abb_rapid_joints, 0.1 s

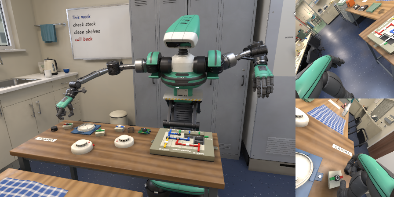R joints 76 87 -81 67 99 -38 -7, 497 -666 861, 3 -1 -100, 96 -28 3, 18, tips 17 24 106, 17 70 108, 6 44 75, -10 40 66, -21 39 60. L joints 67 123 -48 133 99 -53 20, 374 401 1035, 0 1 -100, -100 1 0, 96, tips 15 12 123, 21 -106 124, 4 -106 125, -13 -107 122, -28 -104 102. Torso joints 221. Base. Camera 1414 119 1287, -93 -26 -28, -26 96 -3
T_ROB_R: MoveAbsJ [75.7,87.0,-80.6,67.2,99.0,-38.3,-6.9], vmax, fine, tool0;
T_ROB_R: g_MoveTo 18.0;
T_ROB_R: Set_thumb [17.2,23.8,106.2];
T_ROB_R: Set_index [17.0,70.1,107.8];
T_ROB_R: Set_middle [6.2,43.5,74.6];
T_ROB_R: Set_ring [-9.7,40.2,65.9];
T_ROB_R: Set_little [-20.9,38.9,59.9];
T_ROB_L: MoveAbsJ [66.6,122.8,-48.2,132.7,99.4,-53.2,19.7], vmax, fine, tool0;
T_ROB_L: g_MoveTo 96.0;
T_ROB_L: Set_thumb [15.1,12.0,123.1];
T_ROB_L: Set_index [21.1,-105.7,124.2];
T_ROB_L: Set_middle [4.0,-106.2,125.3];
T_ROB_L: Set_ring [-12.5,-106.9,121.5];
T_ROB_L: Set_little [-28.1,-104.4,102.2];
Set_torso [220.5];
Set_base [0.0,0.0,0.0];

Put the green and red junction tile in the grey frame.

T_ROB_R: MoveAbsJ [75.1,86.9,-80.8,67.0,99.4,-37.3,-7.1], vmax, fine, tool0;
T_ROB_R: Set_thumb [17.2,23.7,106.2];
T_ROB_R: Set_index [17.1,69.6,108.2];
T_ROB_R: Set_middle [6.1,43.5,74.7];
T_ROB_R: Set_ring [-9.9,41.0,66.3];
T_ROB_R: Set_little [-20.7,38.9,59.9];
